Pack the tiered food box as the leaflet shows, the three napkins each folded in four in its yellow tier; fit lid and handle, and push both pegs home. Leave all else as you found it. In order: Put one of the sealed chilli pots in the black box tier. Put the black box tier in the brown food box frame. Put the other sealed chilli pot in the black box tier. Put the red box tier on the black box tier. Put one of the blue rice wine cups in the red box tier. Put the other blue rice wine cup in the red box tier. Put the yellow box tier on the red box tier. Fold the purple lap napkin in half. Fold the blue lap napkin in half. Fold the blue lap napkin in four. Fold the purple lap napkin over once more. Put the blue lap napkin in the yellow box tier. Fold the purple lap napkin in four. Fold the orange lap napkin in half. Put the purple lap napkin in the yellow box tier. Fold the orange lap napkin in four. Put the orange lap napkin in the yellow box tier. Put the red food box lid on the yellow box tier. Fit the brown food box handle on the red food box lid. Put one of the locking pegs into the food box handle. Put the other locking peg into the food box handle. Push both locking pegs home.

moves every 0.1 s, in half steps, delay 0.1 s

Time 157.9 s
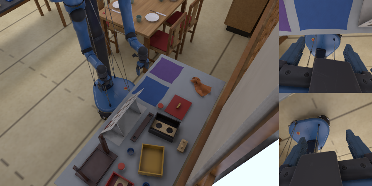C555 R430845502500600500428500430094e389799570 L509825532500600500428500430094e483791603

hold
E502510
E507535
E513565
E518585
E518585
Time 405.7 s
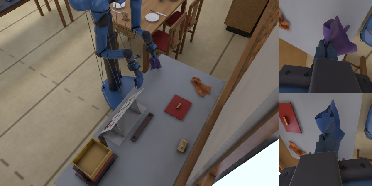C555 R500829523536590477422543545003e418809575 L537830578536590477422543546008e493811659

R497496499501506497500 L494496499
hold
L500500500
hold
hold
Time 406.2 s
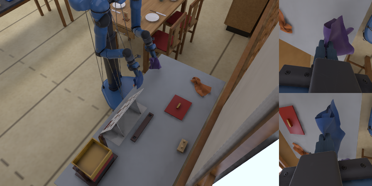C555 R500829523537590475425545549003e416808576 L537829578537590476425544549008e493811660

hold
hold
hold
hold
hold
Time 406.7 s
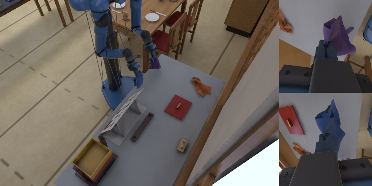C555 R500829523537590475425544549003e416808576 L536829578537590476425544549008e493811660

hold
hold
hold
hold
hold
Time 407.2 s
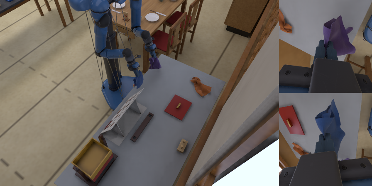C555 R500829523537590475425544549003e416808576 L536829578537590476425544549008e493811660

hold
hold
hold
hold
B500499500
B500496500
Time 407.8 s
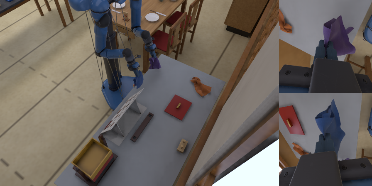C555 R500829523537590475425544549003e416808576 L536829578537590476425544549008e493811660

B499493500
B499490500
R496500498 B499487500
B499484500
B498481500
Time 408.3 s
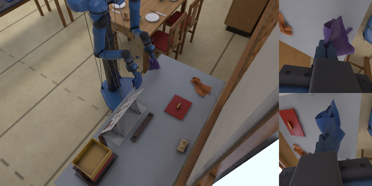C555 R496829519537590475425544549003e413808573 L533829574537590476425544549008e490811657

B498478500
B498475500
B498473500
B497470501
B497467501
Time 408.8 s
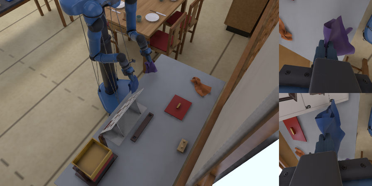C555 R488829508537590475425544549003e405808563 L525829563537590476425544549008e482811647

B497464500
B497462500
B497460500
B497458500
B496456500
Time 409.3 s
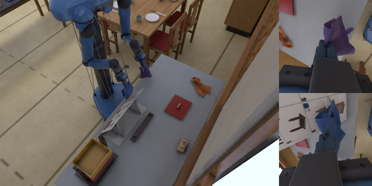C555 R475829492537590475425544549003e393808547 L512829547537590476425544549008e469811631

B496454501
B496452501
B496450500
B495449500
B495448501
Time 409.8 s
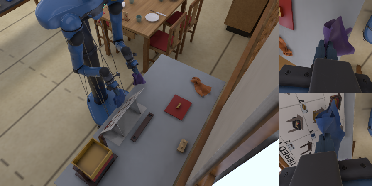C555 R456829469537590476425544549003e373808522 L493829524537590476425544549008e449811606

B496447501
B496445500
B495444500
B495444500
B495443500
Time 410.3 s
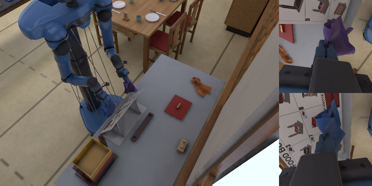C555 R437829445537590476425544548003e353808498 L474829500537590476425544549008e430811582

B495442501
B495443501
B495443500
B495442500
B495442501
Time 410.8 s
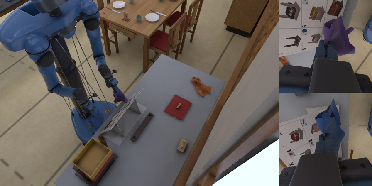C555 R419829422537590476425544548003e337808478 L456829477537590476425544549008e414811562

B496443501
B496444500
B495445500
B495445500
B495446500
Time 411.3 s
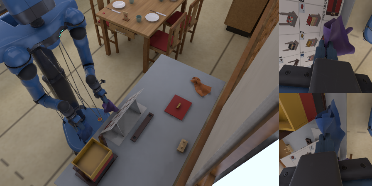C555 R400829397537590476424544548003e318808453 L436829453537590476424544549008e394811538

B495448500
B496449501
B496451501
B496453500
B496454500
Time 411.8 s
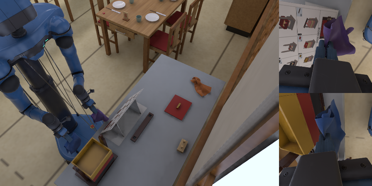C555 R380829373537590476424544548003e296808426 L417829428537590476424544549008e373811511

B497456501
B496458500
B496460500
B497462500
B498465500
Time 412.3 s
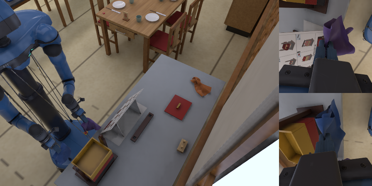C555 R366829355537590476424545548003e282808408 L402829410537590476424544548008e358811493

B497468500
B497471501
B498473501
B498476500
B498478500
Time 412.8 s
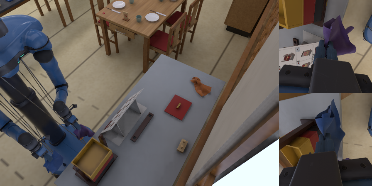C555 R356829342537590476424544548003e272808395 L393829398537590476424544548008e348811480

B498481500
B499484500
B499488500
B499491500
B499494500
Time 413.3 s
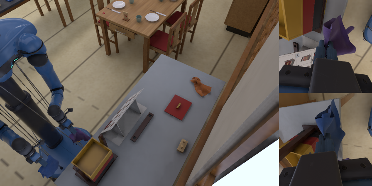C555 R351829336537590476424544548003e267808389 L387829391537590476424544548008e343811474

B500497500
hold
hold
hold
hold
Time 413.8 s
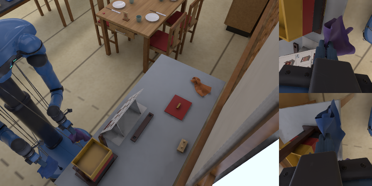C555 R351829336537590476424544548003e267808388 L387829391537590476424544548008e343811473

hold
hold
hold
hold
hold
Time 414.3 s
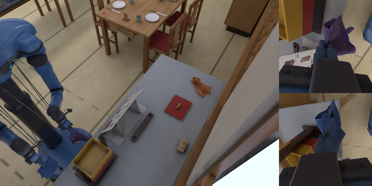C555 R351829335537590476424544548003e267808388 L387829391537590476424544548008e343811473

hold
hold
hold
hold
hold
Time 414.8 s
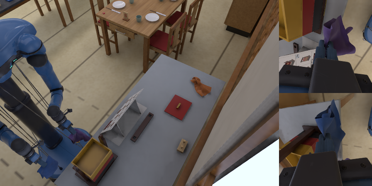C555 R351829335537590476424544548003e267808388 L387829391537590476424544548008e343811473

hold
hold
hold
hold
L505494490
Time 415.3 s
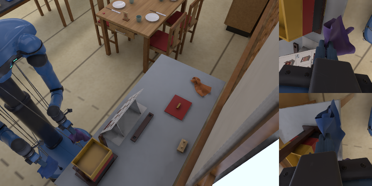C555 R351829336537590476424544548003e267808388 L387829391537590476424544548008e343811473

L509488477
L512484466
L515482457
L520478449
L522474446
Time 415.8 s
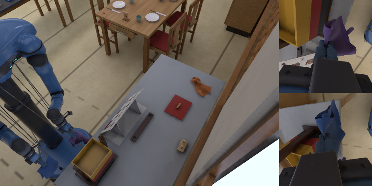C555 R351829336537590476424544548003e267808388 L390825382537590476424544548008e346811464

L521472444500502500500
L519474445
L522476446
L523478447501500502500
L526486452502500503500
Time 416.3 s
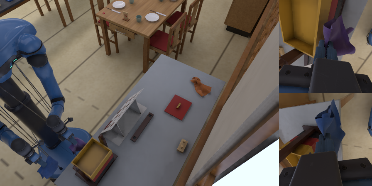C555 R351829336537590476424544548003e267808388 L397818365536590477424543549008e353808443

L530494462504500507500
L528500473503500508500
L526506481503500508500
L524508485504500507500
L522508486504500507500
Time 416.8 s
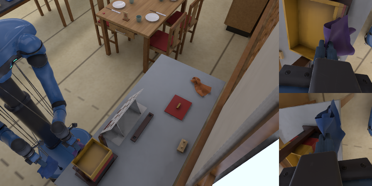C555 R351829335537590476424544548003e267808388 L404818358531593480422537551008e358804434

L522508486505500508500
L522508486505500508500
L522510486504502507500
L520510487504500507500
L519512488504500507500
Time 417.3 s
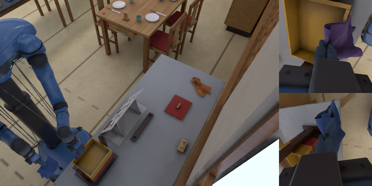C555 R351829335537590476424544548003e267808388 L410821354523596485420528553008e365800427

L519512488503500505500
L520512490503500505500
L519512488504500507500
L517514489504500507500
L517512489502500506500
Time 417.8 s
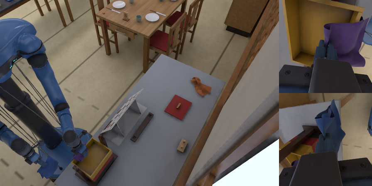C555 R351829336537590476424545548003e267808388 L415824350518598489418521554008e368797423

L517512489502500506500
L517512489503500505500
L517514489503500505500
L517514489503500505500
L513512491503500505500
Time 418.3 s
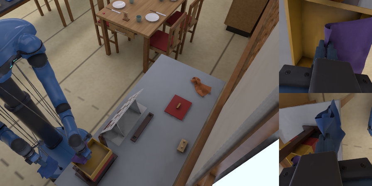C555 R351829336537590476424544548003e267808388 L420829347512599492417514554008e374792418

L513510491503500505500
L510508494
L507506496501500502500
L504504500501500502500
hold
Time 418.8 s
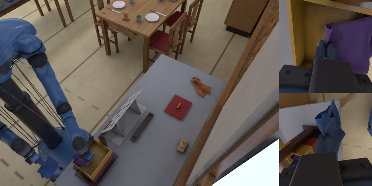C555 R351829335537590476424544548003e267808388 L423831346509599494417511555008e376789416

hold
hold
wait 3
L495496503499500498500
L490490504
L485486507498500497500
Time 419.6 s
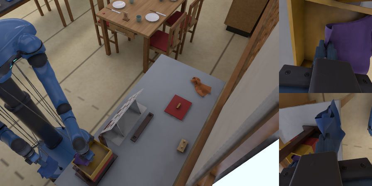C555 R351829335537590476424544548003e267808388 L422831346510599494417512555008e376790416

L483484511497500495500
L480482513496500493500
L478480514496498493500
L478478514496498493500
L478478514496500493500
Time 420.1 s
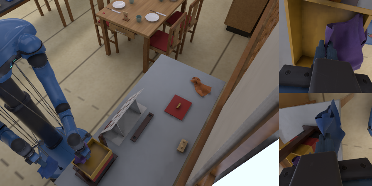C555 R351829336537590476424544548003e267808388 L417826349515598490418518553008e370795421

L478480514496500493500
L478480514496500493500
L476482515497500492500
L475484516496500490500
L473486522495500492500
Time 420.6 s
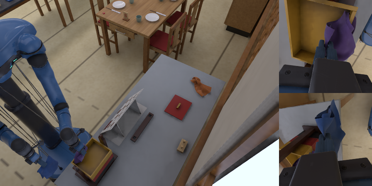C555 R351829335537590476424544548003e267808388 L412820353522597486419526553008e366798425

L470486524495500492500
L470488527495500492500
L468492528494500490500
L466494529494500490500
L468492532495500492500
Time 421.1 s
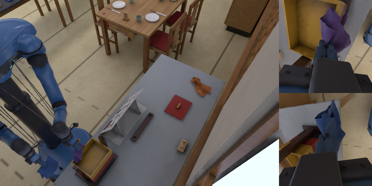C555 R351829335537590476424544548003e267808388 L403817360530593480422536551008e359804434

L475496539495500492500
L483502548496500493500
L494508558
L505512563
L509514566
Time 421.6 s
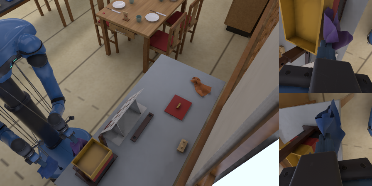C555 R351829335537590476424544548003e267808388 L398817372537590476425544549002e352809448

L511514566
L511514566
L510514567
L510514567
L510514567
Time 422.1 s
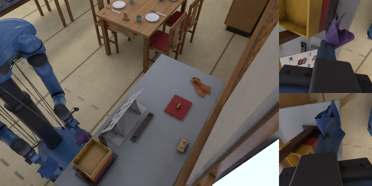C555 R351829335537590476424544548003e267808388 L401821390536590476425544549002e347811463

L510512567
L510512565
L509514558
L508512554
L506508543
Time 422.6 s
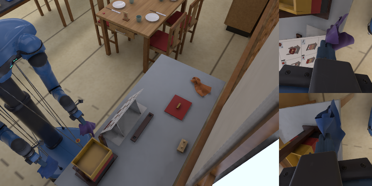C555 R351829336537590476424544548003e267808388 L404825408536590476425543549002e337810475

L504506533
L501504516
hold
hold
hold
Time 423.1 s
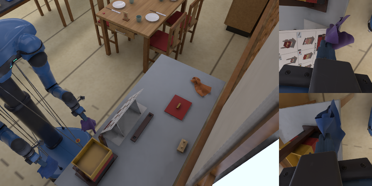C555 R351829336537590476424544548003e267808388 L405826415536590476425544549002e332809479

hold
hold
hold
hold
hold
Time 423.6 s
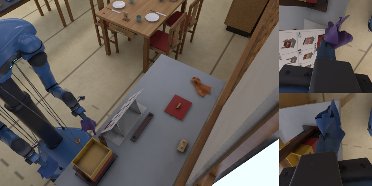C555 R351829336537590476424544548003e267808388 L405826415536590476425544549002e332809479

hold
hold
hold
hold
hold
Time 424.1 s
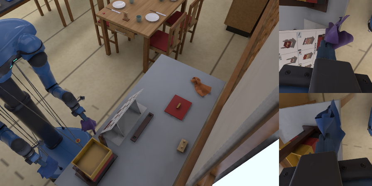C555 R351829336537590476424544548003e267808388 L405826415536590476425544549002e332809479

hold
hold
L501500502
hold
hold
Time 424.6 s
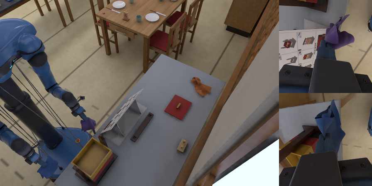C555 R351829336537590476424544548003e267808388 L405826416536590476425544549002e332809479

hold
hold
hold
hold
hold
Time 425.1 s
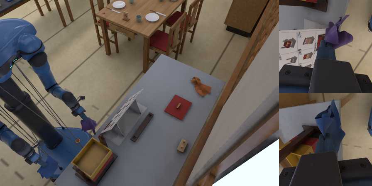C555 R351829336537590476424544548003e267808388 L405826416536590476425544549002e332809479

hold
hold
hold
hold
hold
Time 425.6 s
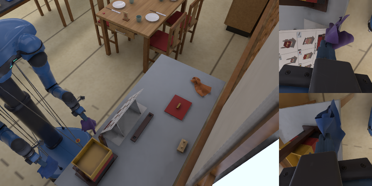C555 R351829336537590476424544548003e267808388 L405826416536590476425544549002e332809479

hold
hold
hold
hold
hold
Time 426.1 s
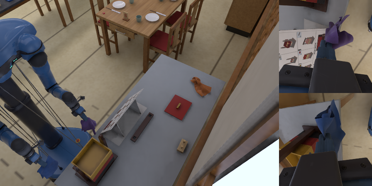C555 R351829336537590476424544548003e267808388 L405826416536590476425544549002e332809479

hold
hold
hold
hold
hold
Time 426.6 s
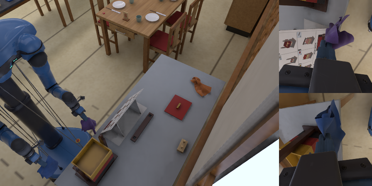C555 R351829336537590476424544548003e267808388 L405826416536590476425544549002e332809479

hold
hold
hold
hold
hold
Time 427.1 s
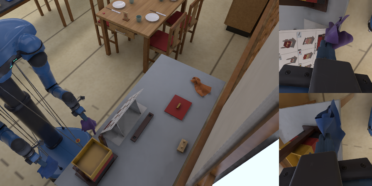C555 R351829336537590476424544548003e267808388 L405826416536590476425544549002e332809479

hold
hold
hold
R508496509
R520494520
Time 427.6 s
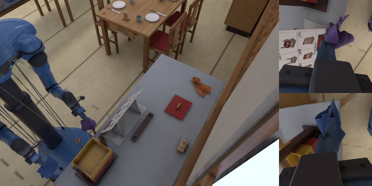C555 R351829336537590476424544548003e267808388 L405826416536590476425544549002e332809479

R528492529
R535490537
R541486542
R546486546502502499500
R547486548
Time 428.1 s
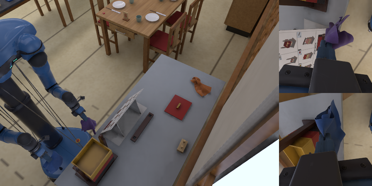C555 R361826345537589475425545548003e272810380 L405826416536590476425544549002e332809479

R547486548
R548486550501500502500
R547486548
R549484547
R550484544502502499500
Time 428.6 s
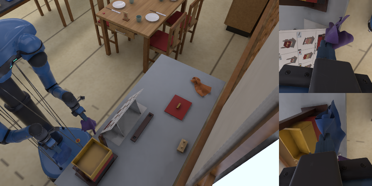C555 R374822359536590475425544549003e286811376 L405826416536590476425544549002e332809479

R552484533
R555484519
R556484507
R554486496
R551488491
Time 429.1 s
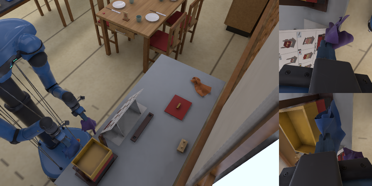C555 R388818365536590476425544550003e300810377 L405826416536590476425544549002e332809479

R550490489501498502500
R546494487503498505500
R538500485506500506500
R531506485506500506500
R526508486504500507500
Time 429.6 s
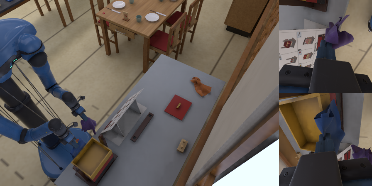C555 R401817361533592478423540550003e314806376 L405826416536590476425544549002e332809479

R524506485504500507500
R520506487504500507500
R520508487504500507500
R521510484504502507500
R522510486504500507500
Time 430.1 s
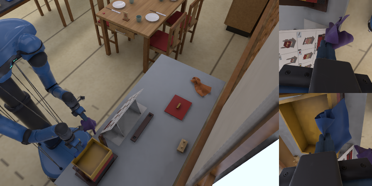C555 R408819357526595483421531552003e324803373 L405826416536590476425544549002e332809479

R522510486504500507500
R520512487504500507500
R519512488503500505500
R517512489503500505500
R517512489504500507500
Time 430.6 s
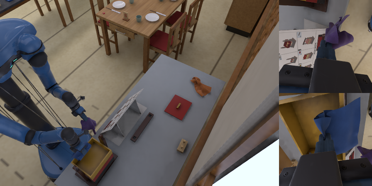C555 R414823353520597487419524553003e331799370 L405826416536590476425544549002e332809479

R517512489503500505500
R517512489505500504500
R517514489505500504500
R517514489503500505500
R517514489503500505500
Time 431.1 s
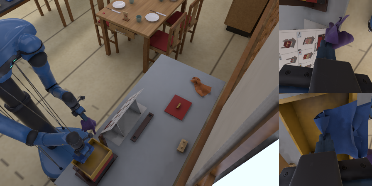C555 R418826350516598490418518554003e335796368 L405826416536590476425544549002e332809479

R517512489503500505500
R513512491503500505500
R512510492503500505500
R510508494502502503500
R508504495502502503500
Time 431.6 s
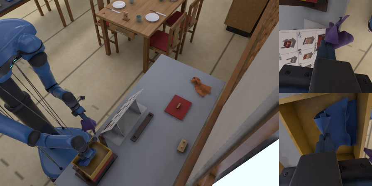C555 R422830347510599494417512554003e340792366 L405826416536590476425544549002e332809479

R504502495501500502500
hold
R498500501
hold
hold
